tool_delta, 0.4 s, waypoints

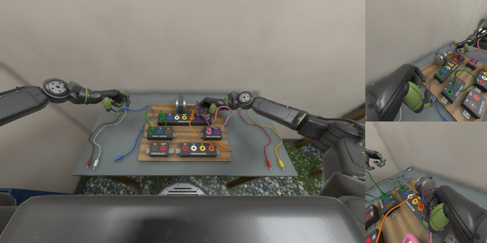R 84 508 385, -65 66 -37, -49 0 87, 0, tips 18 38 106, 20 51 107, 7 44 70, -10 40 62, -22 40 57. L -250 429 348, 53 81 -25, -42 0 -91, 12, tips 17 -28 107, 17 -66 108, 6 -44 74, -10 -40 66, -22 -39 60. Base. Head 0 56. Camera 584, 0 83 56, 100 0 0

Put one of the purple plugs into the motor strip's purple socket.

R489499512501500500501t500507497i501493497m500500501r500500501l500500500 L500499500499500500501t500500500i500500500m500500500r500500499l501500499 E500499
